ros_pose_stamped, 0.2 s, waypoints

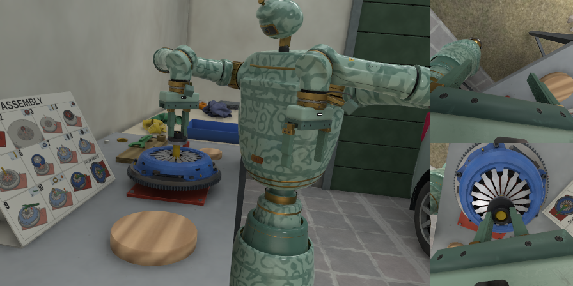R 474 -32 175, 0 1 -100, 100 -1 0, 33. L 374 363 191, 1 1 -100, 100 3 1, 110. Base. Camera 995 839 386, -59 -77 -23, -80 59 9
right_pose: {position: {x: 0.4745, y: -0.0323, z: 0.1745}, orientation: {x: -0.710, y: -0.704, z: -0.002, w: 0.004}}
right_gripper: {position: 0.0333}
left_pose: {position: {x: 0.3738, y: 0.3632, z: 0.1914}, orientation: {x: -0.696, y: -0.718, z: -0.005, w: 0.000}}
left_gripper: {position: 0.1100}
base: {forward: 0.0000, left: 0.0000, turn_left: 0.000}

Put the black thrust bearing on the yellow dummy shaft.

right_pose: {position: {x: 0.4744, y: -0.0325, z: 0.1499}, orientation: {x: -0.715, y: -0.699, z: -0.009, w: 0.002}}
right_gripper: {position: 0.0002}
left_pose: {position: {x: 0.3734, y: 0.3634, z: 0.1915}, orientation: {x: -0.698, y: -0.716, z: -0.005, w: -0.003}}
base: {forward: 0.0001, left: 0.0001, turn_left: 0.000}
